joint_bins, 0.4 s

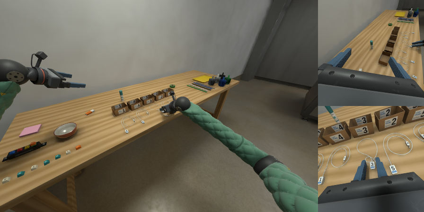R joints 52 28 -54 114 -139 66 25, 793 66 33, 58 57 -58, 70 -72 0, 27. L joints 5 65 31 129 -105 69 -5, 635 524 279, 87 -26 -42, -39 -88 -27, 110. Torso joints 529. Camera 148 15 470, 84 11 -54, 13 -99 0

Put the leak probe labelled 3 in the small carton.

125 128 127 126 126 125 127 63 128 128 128 128 128 128 128 255 128
